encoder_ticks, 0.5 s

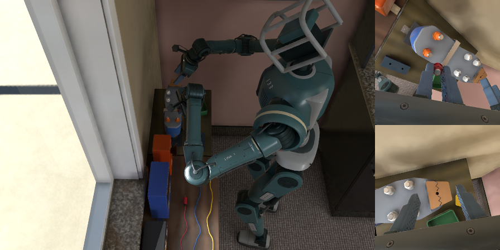R joints 51 25 -46 106 -141 95 36, 539 -102 210, 49 14 -86, 28 -96 0, 60. L joints 62 38 -56 120 -118 94 109, 453 100 242, 36 -23 -90, 56 -72 41, 14. Torso joints 466. Base. Camera 91 1076 1529, 19 -57 -80, -95 -31 -1
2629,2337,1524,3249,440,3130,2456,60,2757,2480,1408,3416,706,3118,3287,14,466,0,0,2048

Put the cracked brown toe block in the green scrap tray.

2627,2335,1522,3238,438,3121,2452,56,2758,2478,1408,3414,706,3119,3289,0,466,0,0,2048
